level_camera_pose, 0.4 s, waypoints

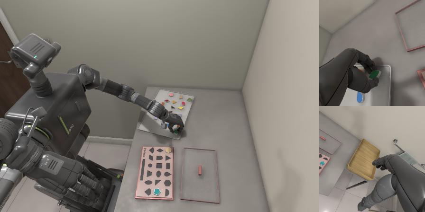R -233 521 248, 0 100 0, 98 0 -19, 96, tips 15 -12 123, 21 106 124, 4 106 125, -13 107 122, -28 104 102. L 56 986 790, 0 100 0, -98 0 -21, 16, tips 15 -32 124, 23 -63 125, 6 -63 125, -10 -40 62, -21 -40 55. Base. Camera 1019, -3 70 71, 100 4 0
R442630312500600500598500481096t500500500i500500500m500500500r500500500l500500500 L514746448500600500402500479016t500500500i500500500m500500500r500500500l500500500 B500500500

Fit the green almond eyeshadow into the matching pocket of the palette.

L509739438500600500400500505001t500493498i499504499m500504499r500499496l500500497
